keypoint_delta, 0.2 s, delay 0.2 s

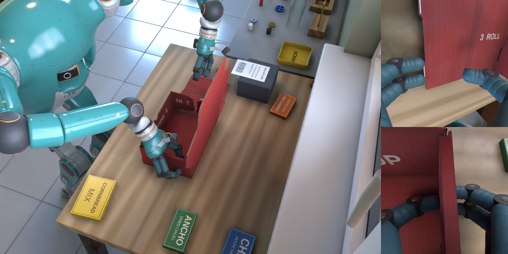R -33 983 628, 54 79 -31, -36 -11 -92, 4, tips 0 -12 127, 12 10 131, -12 8 130. L 33 978 1005, -16 89 -42, -32 -45 -83, 46, tips 0 31 129, 12 -32 131, -12 -32 131. Base. Camera 1000, 0 78 63, 100 0 0

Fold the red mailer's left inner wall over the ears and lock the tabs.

R500518498504495494508496502t500516490i500482490m500483490 L494465478504504511495492486t500500500i500506499m500506499 B500500500
